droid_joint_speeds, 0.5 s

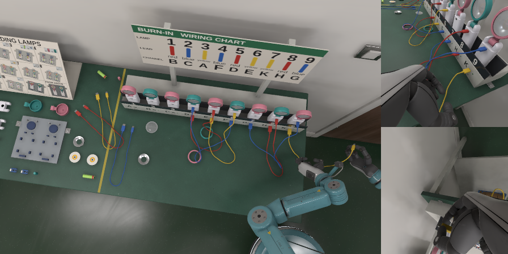R joints 28 7 -28 86 55 -31 153, 613 4 132, 71 58 40, 16 42 -89, 1, tips 18 34 106, 18 57 108, 7 44 67. L joints 48 29 -56 112 13 -105 159, 538 162 98, 62 -35 -70, -6 -92 40, 12, tips 17 -28 106, 18 -65 108, 6 -44 74. Torso joints 299. Base. Camera 290 642 1357, 24 3 -97, 14 -99 1

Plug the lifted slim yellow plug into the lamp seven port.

[0.00, 0.00, 0.00, 0.00, 0.00, 0.00, 0.00, 1.00, 0.000, 0.000, 0.000, 0.000, 0.000, 0.000, 0.000, 0.000, 0.000, -0.24, -0.40, 0.57, -0.02, 0.26, 0.37, -0.05, 0.91, 0.000, 0.000, 0.003, 0.000, -0.003, 0.004, 0.000, 0.000, 0.002, -0.001, 0.000, 0.000, 0.000]
